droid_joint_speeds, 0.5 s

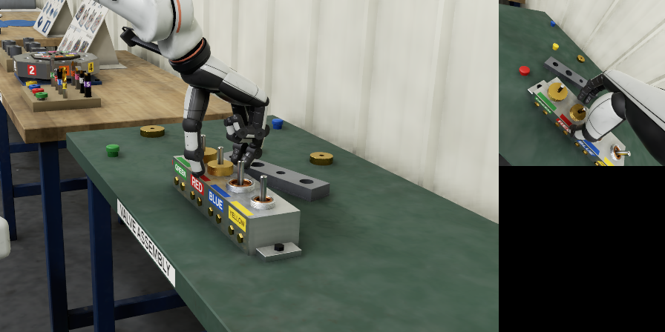R joints 65 9 103 23 62 -95, 402 -438 931, 0 0 -100, 99 -12 0, 69, tips 22 20 177, 34 110 178, 9 110 178, -14 57 94, -30 56 85. Torso joints 378. Base. Camera -371 -1202 1275, 71 64 -31, 68 -73 3

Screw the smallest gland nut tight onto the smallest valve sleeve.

[0.00, 0.00, 0.00, 0.00, 0.01, 0.00, 0.63, 0.000, 0.013, 0.000, 0.000, -0.015, 0.000, 0.000, -0.016, 0.000, 0.000, 0.000, 0.000, 0.000, 0.000, 0.000, 0.000, 0.000, 0.000, 0.000]
